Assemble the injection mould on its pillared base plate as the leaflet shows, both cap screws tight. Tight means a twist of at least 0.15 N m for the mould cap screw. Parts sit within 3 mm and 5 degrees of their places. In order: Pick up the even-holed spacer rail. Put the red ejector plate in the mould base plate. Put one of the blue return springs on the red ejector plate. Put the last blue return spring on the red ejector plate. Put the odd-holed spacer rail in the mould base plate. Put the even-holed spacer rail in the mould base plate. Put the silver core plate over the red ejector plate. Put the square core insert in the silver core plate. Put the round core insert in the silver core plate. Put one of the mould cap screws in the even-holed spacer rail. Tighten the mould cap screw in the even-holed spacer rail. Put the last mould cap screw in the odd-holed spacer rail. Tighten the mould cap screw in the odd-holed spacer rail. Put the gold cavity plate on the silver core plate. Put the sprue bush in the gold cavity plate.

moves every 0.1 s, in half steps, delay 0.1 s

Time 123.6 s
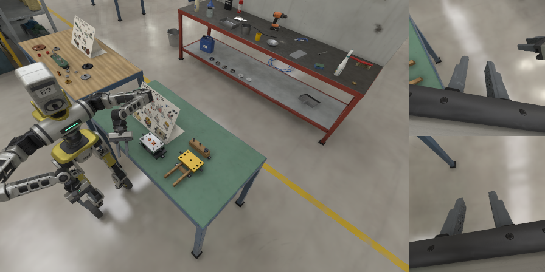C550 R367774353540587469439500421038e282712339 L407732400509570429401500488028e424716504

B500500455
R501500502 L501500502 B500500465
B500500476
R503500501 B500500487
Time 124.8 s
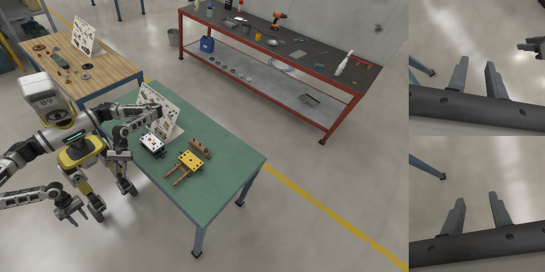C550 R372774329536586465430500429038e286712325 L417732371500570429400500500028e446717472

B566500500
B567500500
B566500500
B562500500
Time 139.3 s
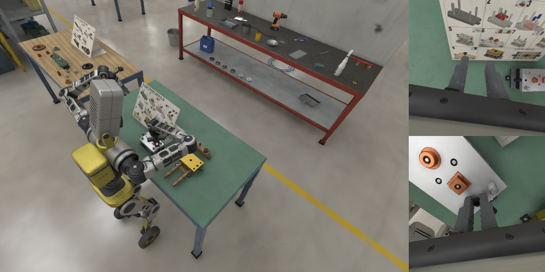C550 R439790468500600501599500516012e495723423 L384734540540586530559500419028e302723509

R501502493498610501500
R499502494498610501500
R499502494498608501500
R499502494498608501500e500500500
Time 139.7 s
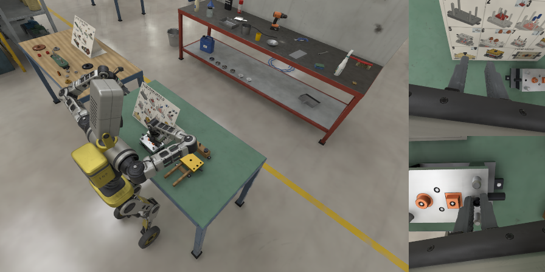C550 R439790468500600501574501433012e495723423 L384734540540587530559500419028e301723508

R497502495498610501500
R497502495498610501500
R496502497499608503500e500500500
R496502497499600503510
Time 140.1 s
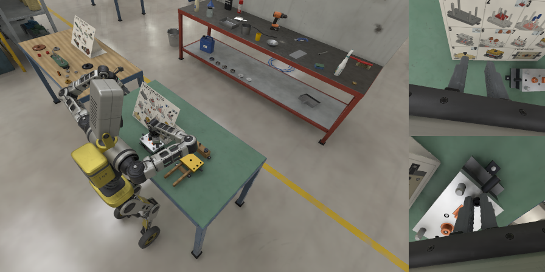C550 R439791467501600501503501400012e495723423 L384734540540587530559500419028e301723508

R496502497499564503506
R497502499498526501500
hold
R500500500500492500500
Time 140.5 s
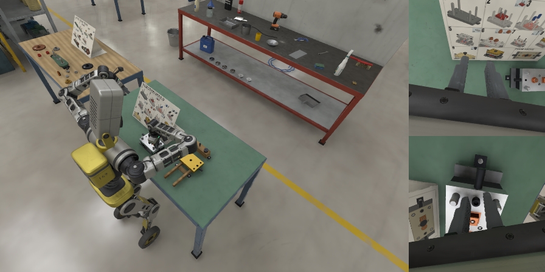C550 R439791467500600500465500406022e495723423 L384734540540587530559500419028e301723508

R500500500500454500500
R500500500500412500500
R500500500500392500500
R500500500500388500500
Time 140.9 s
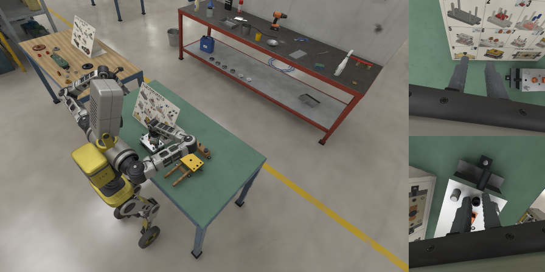C550 R439791467500600500497500400018e495723423 L384734540540586530559500419028e301723508

R500500500500388500500
R500500500500388500500e500494500
R500498500500388500500
R500498500500388500500
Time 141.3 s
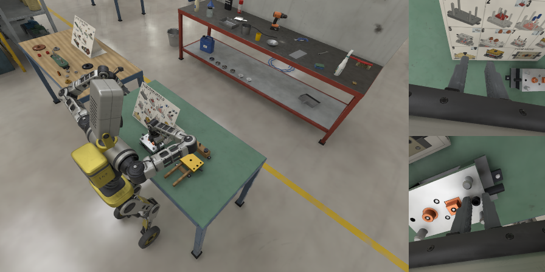C550 R439791467500600500572500430018e495723423 L384734540540586530559500419028e301723508

R500500500500388500500
R500502500500388500500
R500500500500388500500
R500500500500388500500
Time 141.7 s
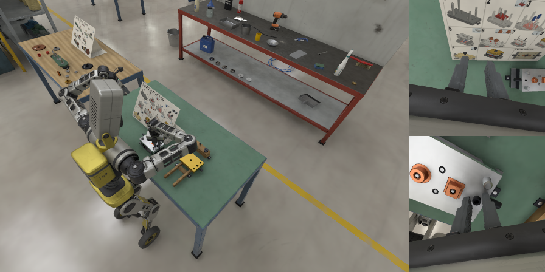C550 R439791467500600500599500516018e494723423 L384734540540586530559500419028e301723508

R500500500500388500500
R500500500500388500500e498492501
R500500500500388500500
R500500500500388500500
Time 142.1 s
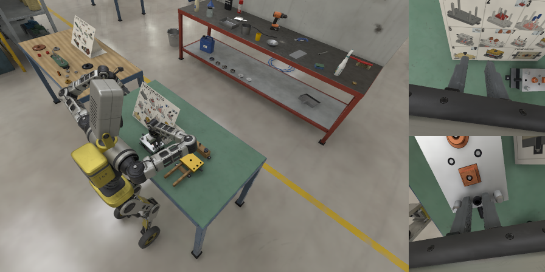C550 R439791467501600500563500577018e494723424 L384734540540587530559500419028e301723508

R502500499498388501500
R502500499498388501500
R500500500500388500500
R500500500500388500500
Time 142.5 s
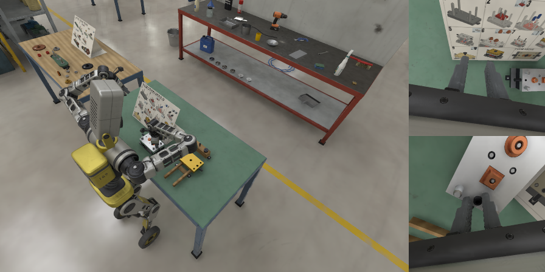C550 R439791467500600500486500599018e495723423 L384734540540586530559500419028e302723509

R500500500500388500500e500494500
R500500500500388500500
R498500501500388500500
R500500500500388500500
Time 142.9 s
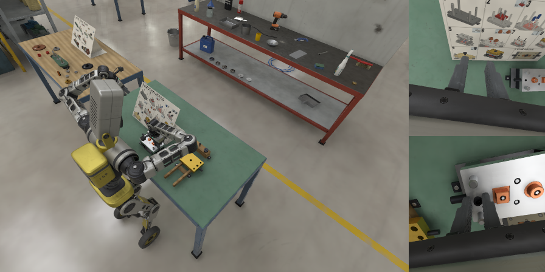C550 R439791467500600500412500547018e494722423 L384734540540586530559500419028e302723508

R500500500500388500500
R500500500500388500500
R500500500500388500500
R500500500500396500482
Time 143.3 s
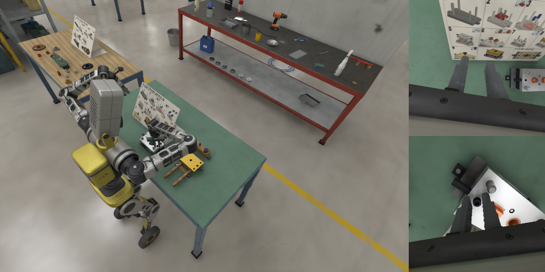C550 R439791467500600500403500477018e495723423 L384734540540587530559500419028e302723508

R500500500500434500500
R500500500500474500500
hold
hold
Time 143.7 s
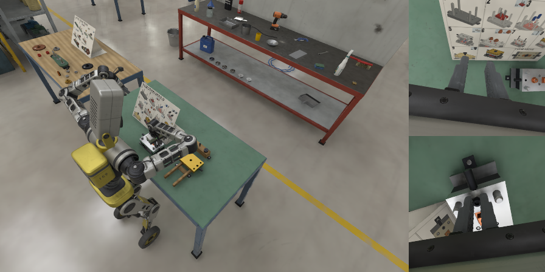C550 R439791467500600500426500433012e495723423 L384734540540587530559500419028e302723508

hold
R500500500500548500500e500494500
R500500500500592500500
R500500500500610500500
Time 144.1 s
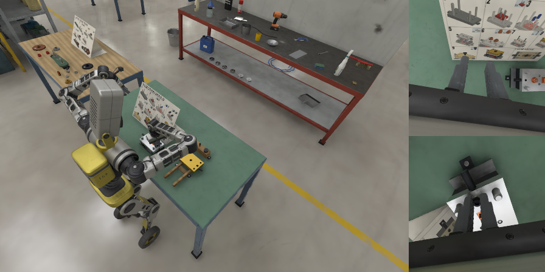C550 R439791467500600500412500452012e495723423 L384734540540586530559500419028e301723508

R500500500500612500500
R500500500500612500500
R500500500500612500500e500498500
R500500500500612500500
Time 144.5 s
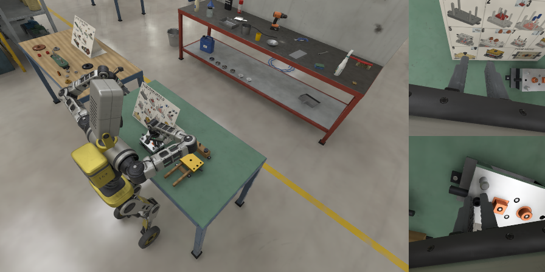C550 R439791467500600500405500531012e495723423 L384734540540586530559500419028e301723508

R503500501500612500500
R502500499500612500500
R502500499500614500500e498494501
R504500498500612500500
